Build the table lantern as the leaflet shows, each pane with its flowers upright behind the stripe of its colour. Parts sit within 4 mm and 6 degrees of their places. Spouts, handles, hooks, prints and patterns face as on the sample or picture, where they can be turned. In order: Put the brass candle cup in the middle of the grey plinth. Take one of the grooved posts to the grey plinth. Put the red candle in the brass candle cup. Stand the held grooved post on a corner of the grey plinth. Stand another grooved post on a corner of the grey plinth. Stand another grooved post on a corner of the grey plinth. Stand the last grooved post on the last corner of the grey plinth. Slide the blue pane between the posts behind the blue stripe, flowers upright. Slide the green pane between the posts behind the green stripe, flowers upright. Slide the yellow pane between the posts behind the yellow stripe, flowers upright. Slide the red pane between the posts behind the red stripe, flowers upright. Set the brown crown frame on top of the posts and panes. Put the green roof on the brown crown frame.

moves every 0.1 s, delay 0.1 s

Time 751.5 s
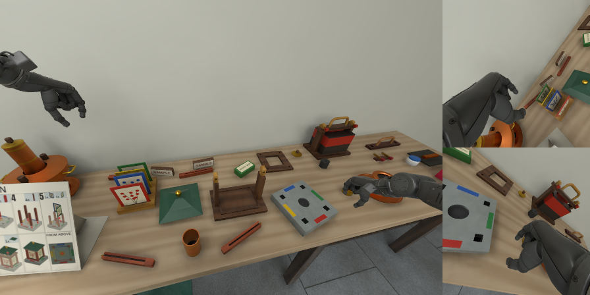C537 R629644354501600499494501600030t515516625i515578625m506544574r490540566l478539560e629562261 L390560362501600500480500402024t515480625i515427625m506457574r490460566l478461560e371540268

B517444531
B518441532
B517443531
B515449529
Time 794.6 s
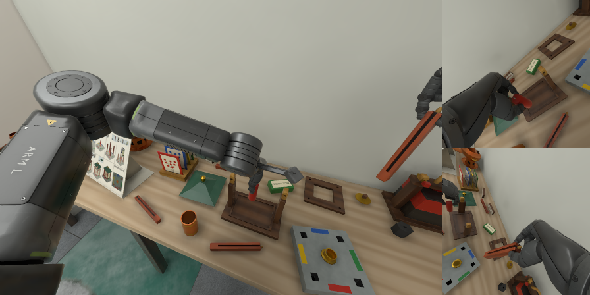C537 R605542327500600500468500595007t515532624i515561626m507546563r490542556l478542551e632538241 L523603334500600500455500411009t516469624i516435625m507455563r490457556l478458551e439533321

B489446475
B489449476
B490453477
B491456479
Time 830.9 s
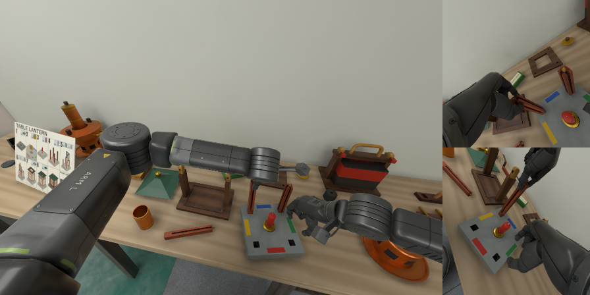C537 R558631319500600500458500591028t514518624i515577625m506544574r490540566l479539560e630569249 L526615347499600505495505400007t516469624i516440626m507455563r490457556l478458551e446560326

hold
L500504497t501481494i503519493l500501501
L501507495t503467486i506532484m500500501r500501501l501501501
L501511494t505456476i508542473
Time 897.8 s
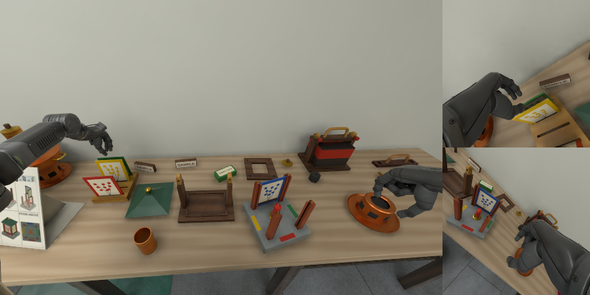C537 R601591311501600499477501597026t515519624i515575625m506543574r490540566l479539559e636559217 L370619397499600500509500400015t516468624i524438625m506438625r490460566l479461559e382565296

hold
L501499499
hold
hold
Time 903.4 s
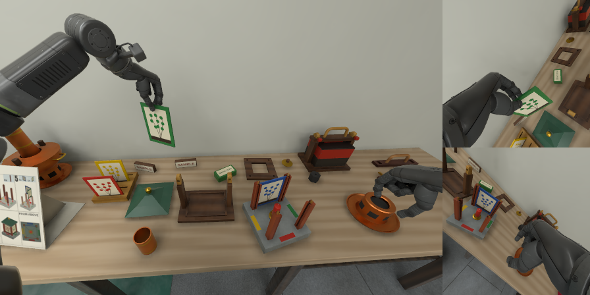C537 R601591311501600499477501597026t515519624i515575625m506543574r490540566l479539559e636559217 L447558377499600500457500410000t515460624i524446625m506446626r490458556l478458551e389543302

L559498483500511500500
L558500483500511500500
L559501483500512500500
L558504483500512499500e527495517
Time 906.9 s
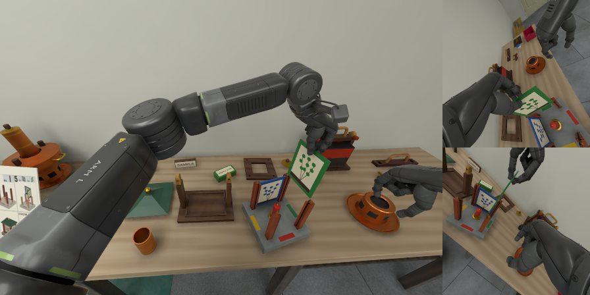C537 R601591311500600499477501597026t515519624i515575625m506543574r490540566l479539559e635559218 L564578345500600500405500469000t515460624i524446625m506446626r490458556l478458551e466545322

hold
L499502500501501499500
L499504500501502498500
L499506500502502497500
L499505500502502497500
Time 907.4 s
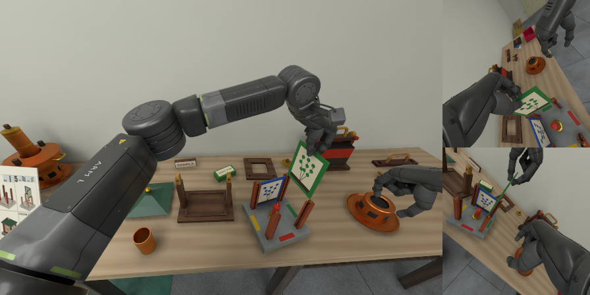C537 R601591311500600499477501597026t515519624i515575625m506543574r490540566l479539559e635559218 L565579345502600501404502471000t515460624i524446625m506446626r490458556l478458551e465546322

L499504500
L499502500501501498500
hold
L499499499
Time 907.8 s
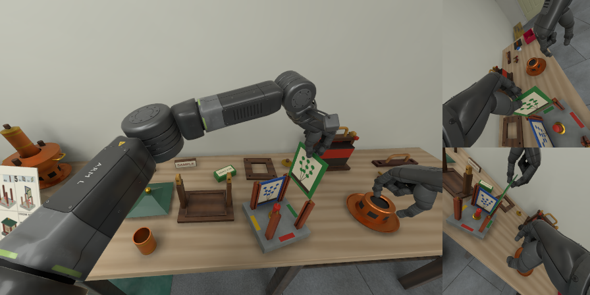C537 R601591311500600499477501597026t515519624i515575625m506543574r490540566l479539559e635559218 L565581346504600503404505472000t515460624i524446625m506446626r490458556l478458551e464548323

hold
hold
L499500499
hold
L499502499
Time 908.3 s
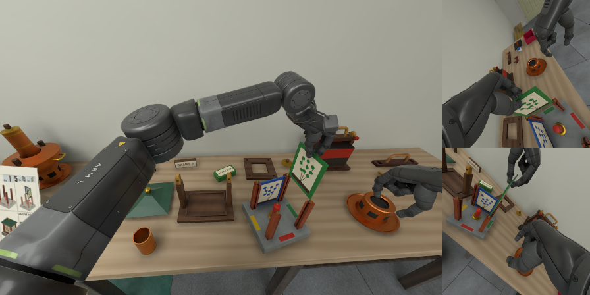C537 R601591311501600499477501597026t515519624i515575625m506543574r490540566l479539559e635559218 L565581346505600503404505472000t515460624i524446625m506446626r490458556l478458551e464549323

L499502499
L499504499
L499505499
L498507499
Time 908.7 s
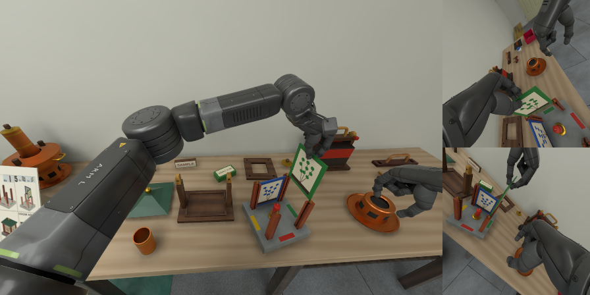C537 R601591311501600499477501597026t515519624i515575625m506543574r490540566l479539559e635559218 L565583346505600503404505472000t515460624i524446625m506446626r490458556l478458551e464549323

L498506499
L498504499
hold
hold
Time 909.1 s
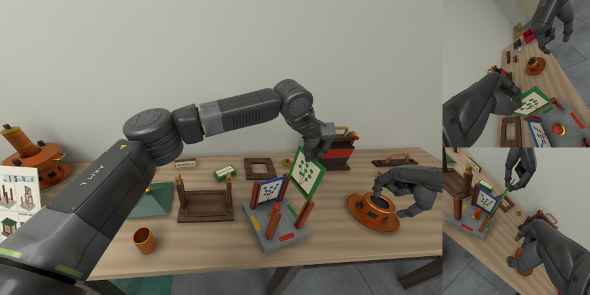C537 R601591311501600499477501597026t515519624i515575625m506543574r490540566l479539559e635559218 L565585346505600503404505472000t515460624i524446625m506446626r490458556l478458551e463551323

hold
L498503499
L498508499
L499516499
L499522499e502509501
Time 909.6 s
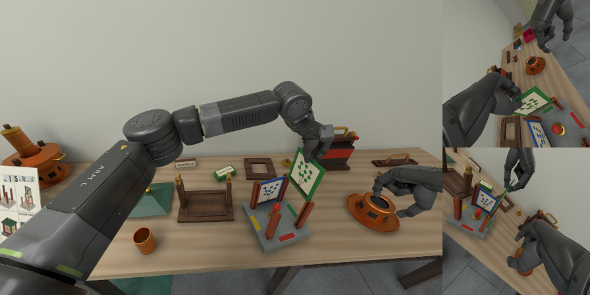C537 R601591311500600499477501597026t515519624i515575625m506543574r490540566l479539559e635559218 L565586346505600503404505472000t515460624i524446625m506446626r490458556l478458551e463552323

L499530499e500513501
L498534500500499500500
L498540499
L498541499
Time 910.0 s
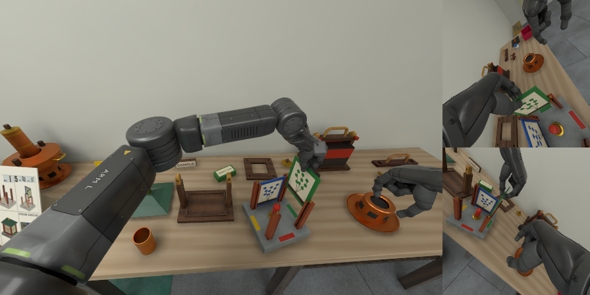C537 R601591311500600499477501597026t515519624i515575625m506543574r490540566l479539559e635559218 L565597346504600503404505472000t515460624i524446625m506446626r490458556l478458551e462557324

L498542499
L498540499
L499534499e502516498
L499525499
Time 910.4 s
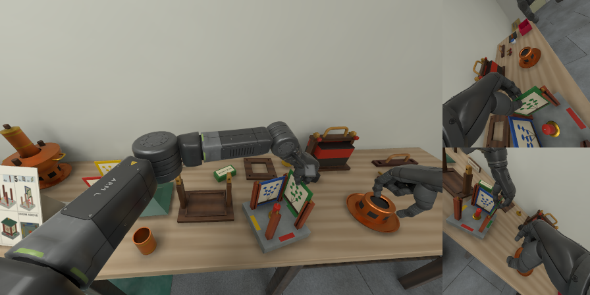C537 R601591311501600499477501597026t515519624i515575625m506543574r490540566l479539559e635559218 L565614346504600503404505471000t515460624i524446625m506446626r490458556l478458551e462566323

L499516499500499500500
L499509499
hold
hold
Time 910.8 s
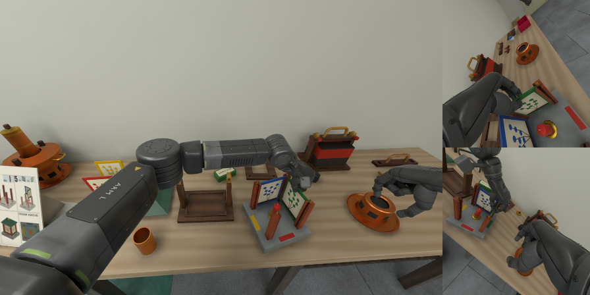C537 R601591311501600499477501597026t515519624i515575625m506543574r490540566l479539559e635559218 L565621346505600503405505471000t515460624i524446625m506446625r490458556l478458551e462569323

hold
Lt501489497i498505498m500505498r500499500
Lt500496499i499502499m500502499r500499500
Lt500501500i500499500m500499500r500501500
L498502499t500501500i501499500m500499500r500501500
Lt500502500i500498500m500498500
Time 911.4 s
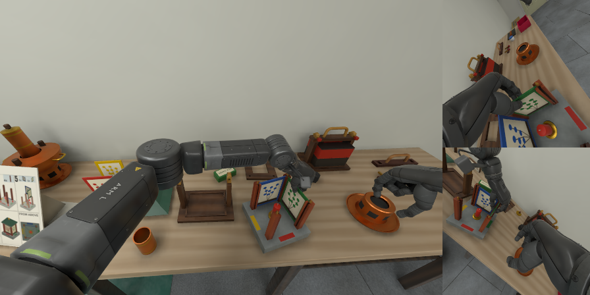C537 R601591311501600499477501597026t515519624i515575625m506543574r490540566l479539559e635559218 L565621346505600503405505471001t515461625i524445625m506445626r490457556l478458551e463569323

Lt500502500i500497500m500497500
Lt500506500i500494500m500494500r500500501l500501501
Lr500502503
Li500497500r500501506l501502505
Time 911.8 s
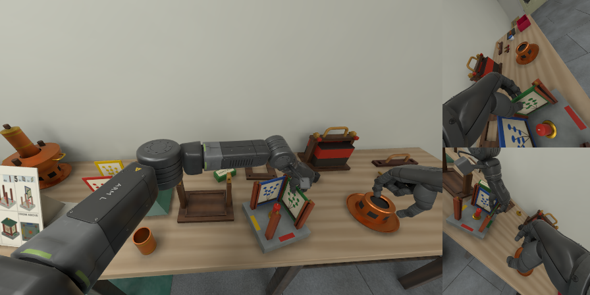C537 R601591311500600499477501597026t515519624i515575625m506543574r490540566l479539559e635559218 L565622346504600503405505471008t514464625i524441625m506441626r490458556l478458551e462570323

Lr500501504l501501504
Lr500500503l501502504
Lr500500502l501502503
L499497499r500500502l501501503
L499493499r500500502
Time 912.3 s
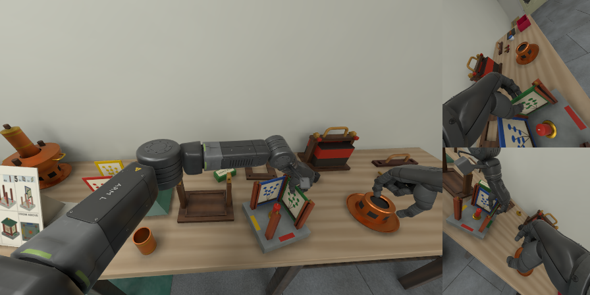C537 R601591311501600499477501597026t515519624i515575625m506543574r490540566l479539559e635559218 L565622346504600503405505471015t515468625i524438625m507438626r490460563l479462557e462570323

L499486499r500500502
L496476500r500500502l500500501
L492469501500499500500r500500502
L479470504500496500500l500499501
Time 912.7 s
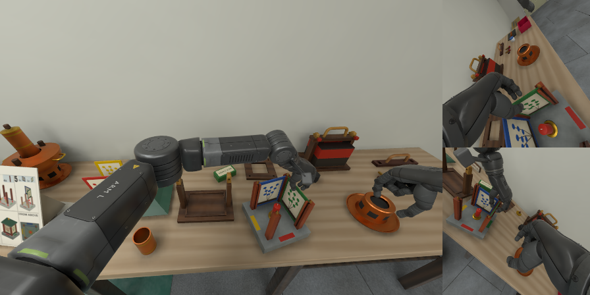C537 R601591311500600499477501597026t515519624i515575625m506543574r490540566l479539559e635559218 L564616346504600503405505471015t515468625i524438625m507438626r490460565l479462559e462568323

L465478507500493500500e468485506
L451486511500490501500e458487506
L444491513499489501500e453490504
L439495514499488501500e450494501
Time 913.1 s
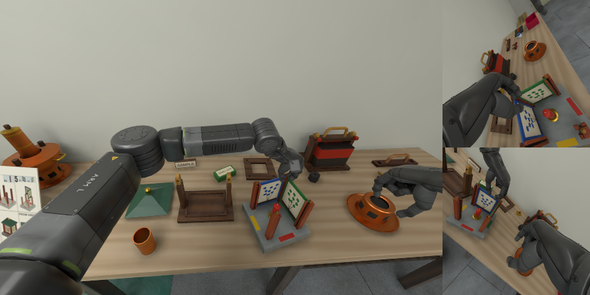C537 R601591311500600500477501597026t515519624i515575625m506543574r490540566l479539559e635559218 L551609349504600503408505461015t515468625i524438625m507438626r490460566l479461559e451562325

L438495513499488501500e447497497
L439494513499488501500e449495494
L440495513499488501500e453495492
L440496513499488501500e453497489
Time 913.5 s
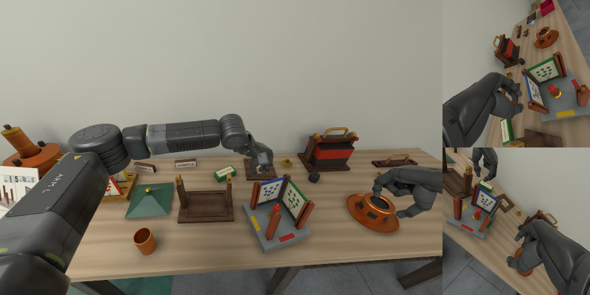C537 R601591311500600500477501597026t515519624i515575625m506543574r490540566l479539559e636559217 L528607355502600503415504447015t515468625i524438625m507438626r490460566l479461559e431560325

L440494513499489501500e453496486
L439494514499488501500e455496484
L439495514499488501500e458496482
L439495514499488501500e459497480
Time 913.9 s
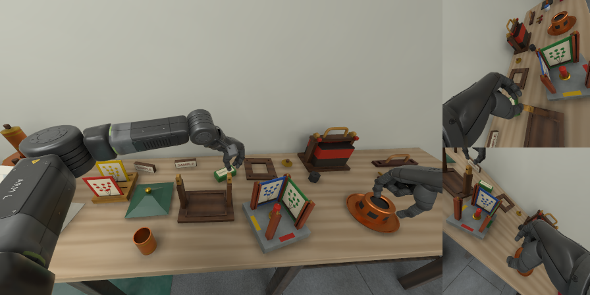C537 R601591311500600499477501597026t515519624i515575625m506543574r490540566l479539559e636559217 L509606359501600502423502436015t515468625i524438625m507438626r490460566l479461559e413559320

L440494513499488501500e462498479
L440497513499488501500e465499478
L440495514499488501500e467498477
L438497514499488501500e469497476
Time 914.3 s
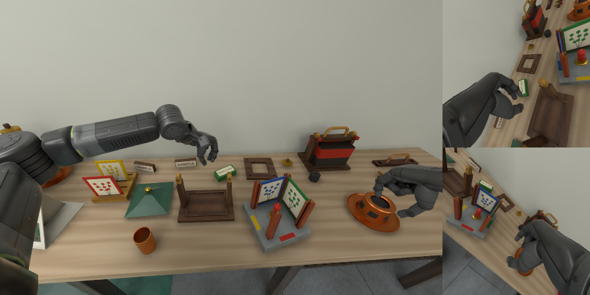C537 R601591311500600499477501597026t515519624i515575625m506543574r490540566l479539559e636559217 L483604365500600501436501423015t515468625i524438625m507438626r490460566l479461559e398558312

L439499514499488501500
L440501514499488501500
L440502514499488501500
L440507513499488501500
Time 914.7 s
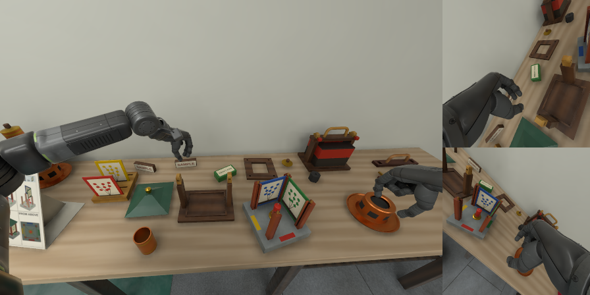C537 R601591311501600499477501597026t515519624i515575625m506543574r490540566l479539559e636559217 L460603371499600499449499414015t515468625i524438625m507438626r490460566l479461559e387557302

L440509514499488500500
L440510514499488500500e483501479
L439510514499488501500e487500483
L440510514500488501500e489501485
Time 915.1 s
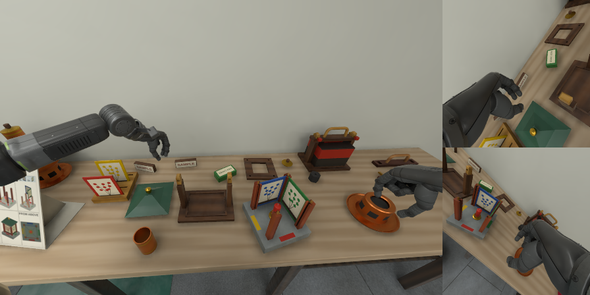C537 R601591311501600500477501597026t515519624i515575625m506543574r490540566l479539559e636559218 L437607376499600498463497407015t515468625i524438625m507438626r490460566l479461559e380559294

L440511514499488501500e491502487
L440511514499488500500e493501490
L440510514499488500500
L440510514500488501500
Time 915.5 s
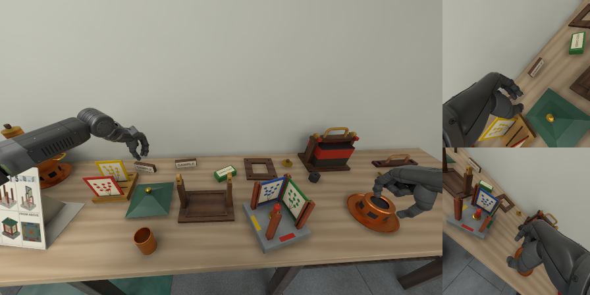C537 R601591311501600500477501597026t515519624i515575625m506543574r490540566l479539559e636559218 L417611381499600496476496403015t515468625i524438625m507438626r490460566l479461559e376560289

L441510513499488501500
L441510514499488500500
L441510514499488500500
L443509514500489500500
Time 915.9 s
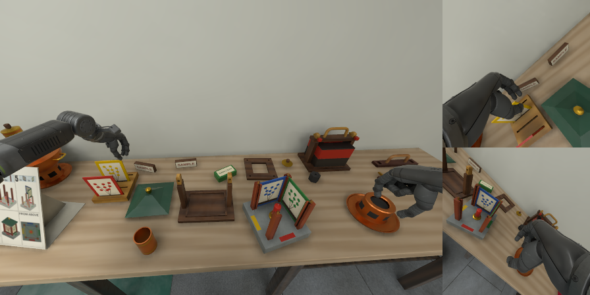C537 R601591311501600500477501597026t515519624i515575625m506543574r490540566l479539559e636559218 L394615386500600495492495400015t515468625i524438625m507438626r490460566l479461559e376561288

L448508512500490501500
L460506509500492501500
L475504506500494501500
L488501503
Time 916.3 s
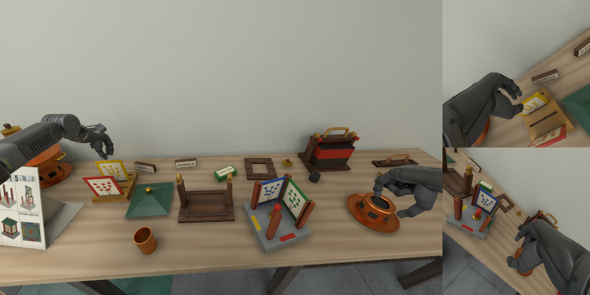C537 R601591311501600500477501597026t515519624i515575625m506543574r490540566l479539559e636559217 L373619391501600494507494400015t515468625i524438625m507438626r490460566l479461559e379563292

L497499501
hold
hold
hold
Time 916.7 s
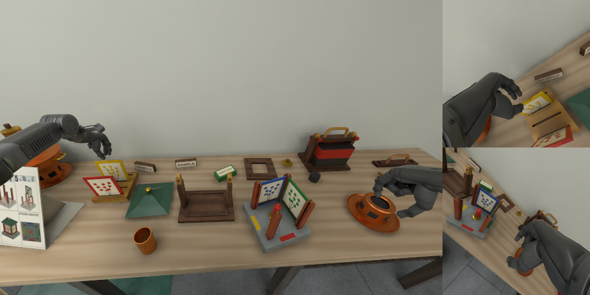C537 R601591311501600499477501597026t515519624i515575625m506543574r490540566l479539559e636559217 L371619392500600494508494401015t515468625i524438625m507438626r490460566l479461559e380563293

hold
hold
L502499500
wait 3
L501505498
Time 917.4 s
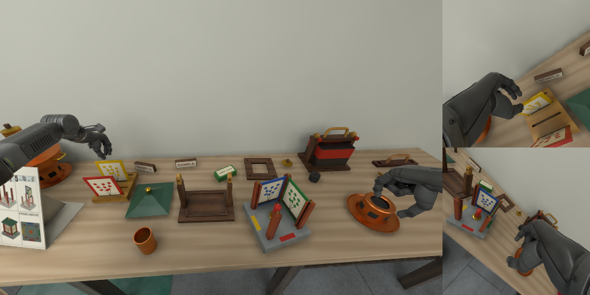C537 R601591311501600499477501597026t515519624i515575625m506543574r490540566l479539559e636559217 L372620392500600494508494401015t515468625i524438625m507438626r490460566l479461559e380563293

L501511497
L500519496e499503498
L500522497e501504502
L500518498
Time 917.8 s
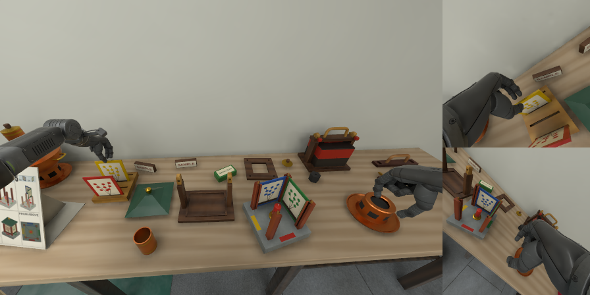C537 R601591311501600499477501597026t515519624i515575625m506543574r490540566l479539559e636559217 L372623391500600494508494401015t515468625i524438625m507438626r490460566l479461559e379564293

L501511499
L501505500
L501501500
hold
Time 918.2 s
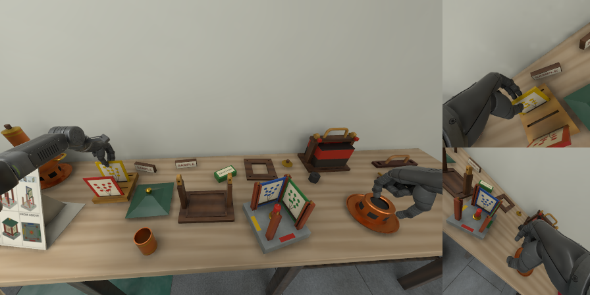C537 R601592311501600499477501597026t515519624i515575625m506543574r490540566l479539559e636559217 L372630391500600494508494401015t515468625i524438625m507438626r490460566l479461559e380566293

hold
Lt500493499i500505500m500506499
hold
Li500505500m500506500
Lt500496500i500505500m500505500
Li500505500m500505500
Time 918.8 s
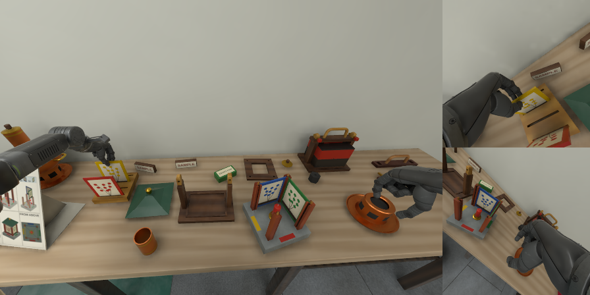C537 R601592311501600499477501597026t515519624i515575625m506543574r490540566l479539559e636559217 L372630391500600494508494401004t515462624i524443625m507444625r490460566l479461559e380566293

Lt500502500i499505500m500500499
Lt501496498i499501499m499502499
Lt502489496i499503498m499504498r500500498l500500498
Lt502483494i499504497m499507497r500500497
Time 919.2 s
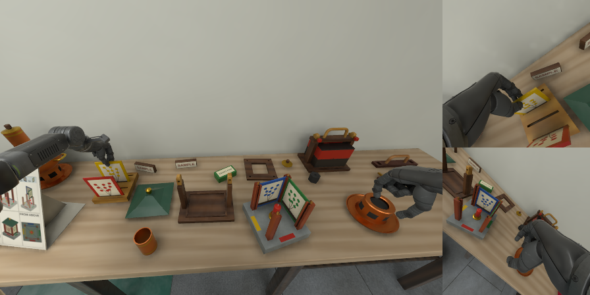C537 R601592311501600499477501597026t515519624i515575625m506543574r490540566l479539559e636559217 L372630391500600494508494401002t515463624i524447626m506446625r490460566l479461559e380566293

Lt502485495i499506498l501500497
L500496500i498506498r500500497
L500490500t501487496r500500497l501499498
L501480501l500500498
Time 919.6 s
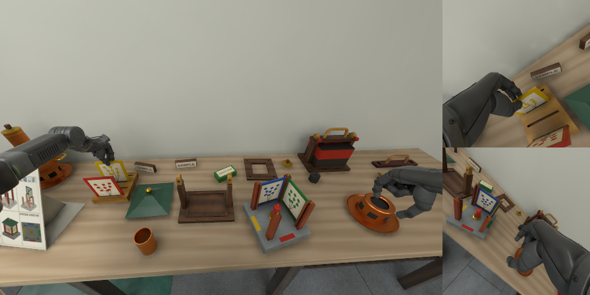C537 R601592311501600499477501597026t515519624i515575625m506543574r490540566l479539559e636559217 L372630391500600494508494401000t515461624i524446625m506446625r490460563l479461557e380566293

L501469501r500500497l500500498
L507461499500502499500
L516458495500504500500r500499497l500499498
L530458491500507500500
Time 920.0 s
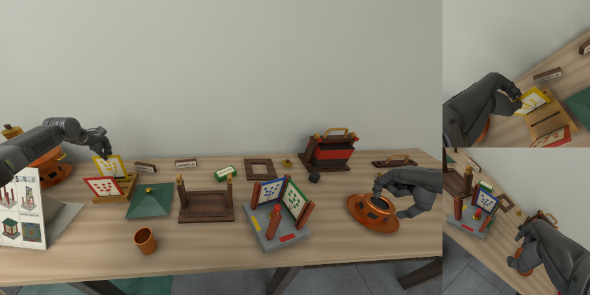C537 R601592311501600499477501597026t515519624i515575625m506543574r490540566l479539559e636559217 L373620391500600494508494400000t515460624i523446625m506446625r490460560l479460554e379563292

L541460487500509500500
L548463483500511500500r500499498l500499498
L551465482500512500500
Re500501500 L552465482501513500500e496490493
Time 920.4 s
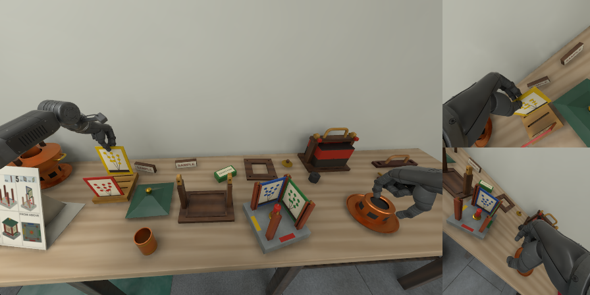C537 R601592311501600499477501597026t515519624i515575625m506543574r490540566l479539559e636559217 L386605387500600494497494400000t515460624i523446625m506446625r490459558l478459552e376559288

L552465482500512499500r499499499e498491498
L552465482500512499500e502490500
L552465482500512499500
L552465483500513500500
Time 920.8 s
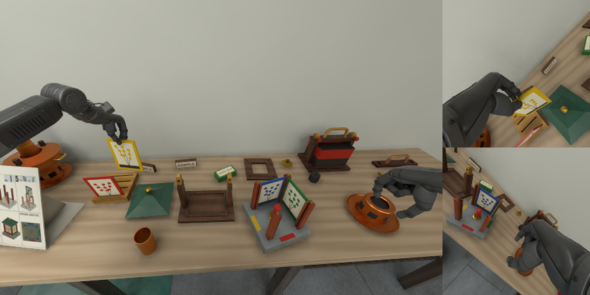C537 R601591311501600499477501597026t515519624i515575625m506543574r490540566l479539559e636559218 L406592380499600495481495402000t515460624i523446625m506446625r490458556l478459551e375556286

L552465483500512499500
L552466483500512499500
L551466482500512499500
L552466482500513500500e512486514
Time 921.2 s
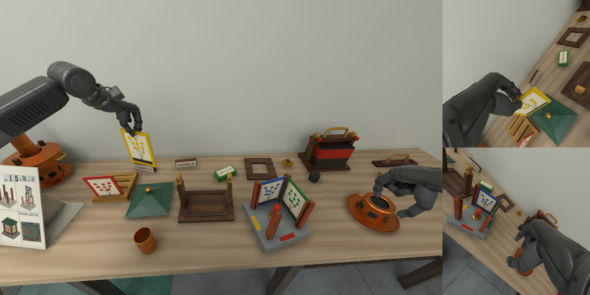C537 R601591311501600499477501597026t515519624i515575625m506543574r490540566l479539559e636559218 L425578374499600496465496406000t515460624i523446625m506446625r490458556l478459551e377552290

L553469482500513500500
L556475481501513500500
L556484481500513499500t500488495m500507496r500499500
L558493480500514499500
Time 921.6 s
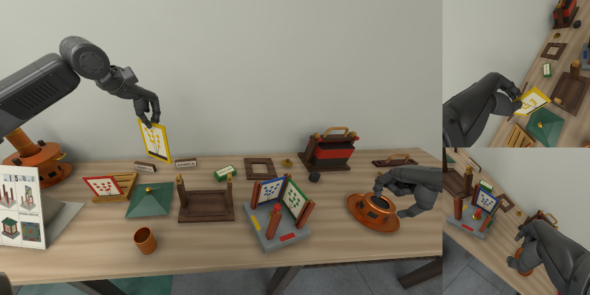C537 R601591311501600499477501597026t515519624i515575625m506543574r490540566l479539559e636559218 L446567367498600497450497413000t515460624i523446625m506446625r490458556l478459551e383547296

L557500480500514499500e519493518
L558505480501514499500
L557506480501513499500
L558509480500514499500
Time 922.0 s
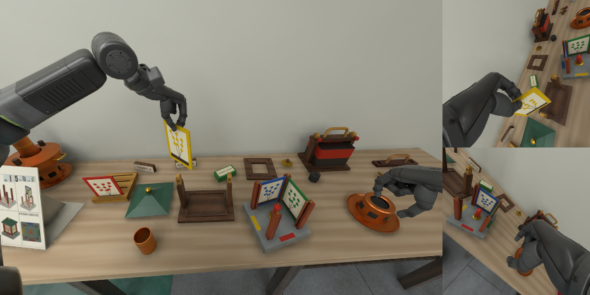C537 R601591311501600500477501597026t515519624i515575625m506543574r490540566l479539559e636559218 L468566359498600498435497424000t514461624i523446625m506446625r490457556l478459551e390544303

L557509480500514499500
L557509480500514499500e531498521
L557508480501513499500e533497520
L557508480501513499500e538496520
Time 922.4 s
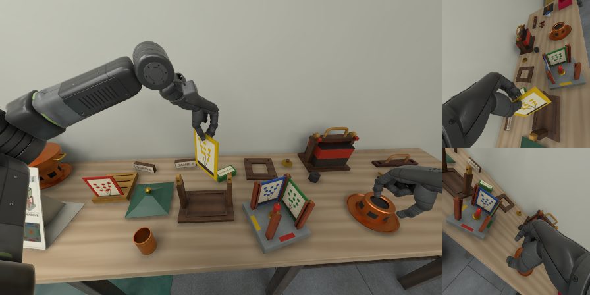C537 R601591311501600499477501597026t515519624i515575625m506543574r490540566l479539559e636559218 L490570352498600499422498437000t514461624i523446625m506446625r490457556l478459551e401544312

L557509479500514499500e539499519
L557509480500514499500e542501518
L557509480500514499500e543502516
L554508481501513499500e545503514
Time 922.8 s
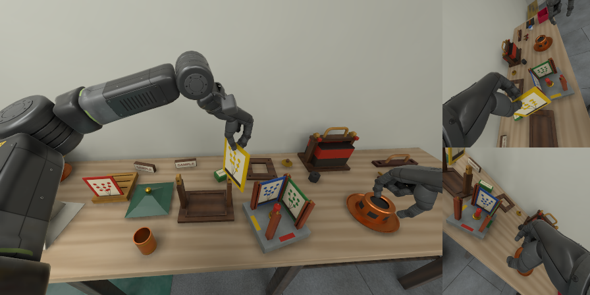C537 R601591311501600499477501597026t515519624i515575625m506543574r490540566l479539559e636559218 L512573344499600499412499452000t514461624i523446625m506446625r490457556l478459551e416543319

L551507482501512499500e544503511
L540506485500509499500e535502507
L526504489500506499500
L512501494500503499500
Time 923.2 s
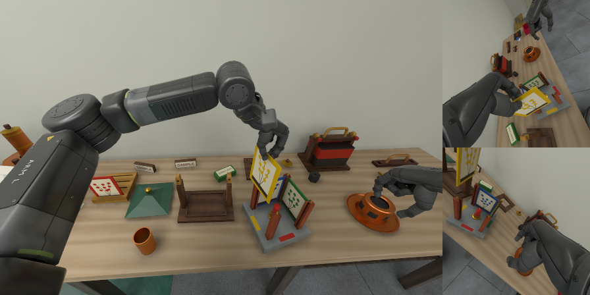C537 R601591311501600499477501597026t515519624i515575625m506543574r490540566l479539559e635559218 L532577337499600500406499467000t514461624i523446625m506446625r490457556l478459551e432544324

hold
L499499499500501499500
hold
hold
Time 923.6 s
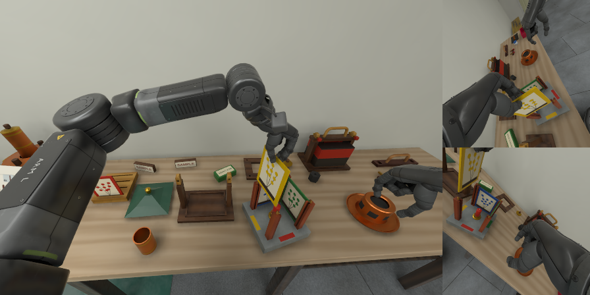C537 R601591311501600499477501597026t515519624i515575625m506543574r490540566l479539559e635559218 L536577336500600500405500470000t514461624i523446625m506446625r490457556l478459551e435544324

hold
hold
hold
L497499499t500488496i499505498
hold
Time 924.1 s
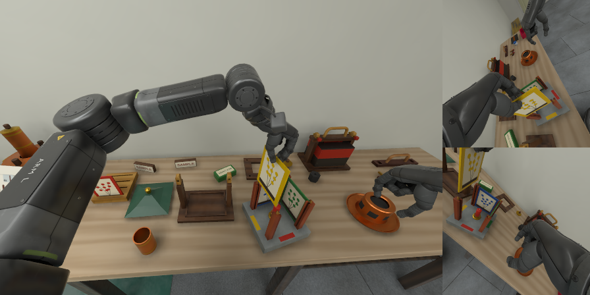C537 R601591311500600499477501597026t515519624i515575625m506543574r490540566l479539559e635559218 L536577336500600500405500470000t514461624i523446625m506446625r490457556l478459551e435544324

hold
hold
L499502499
L500506498500501499500
L500508498500501498500
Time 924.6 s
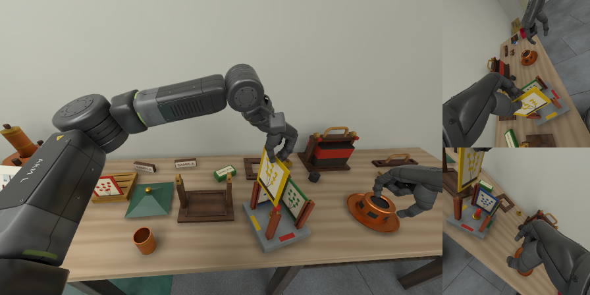C537 R601591311500600499477501597026t515519624i515575625m506543574r490540566l479539559e635559218 L535577336500600500405500470000t514461624i523446625m506446625r490457556l478459551e435544324

L500507499500501497500
L499504499
L499502499
hold
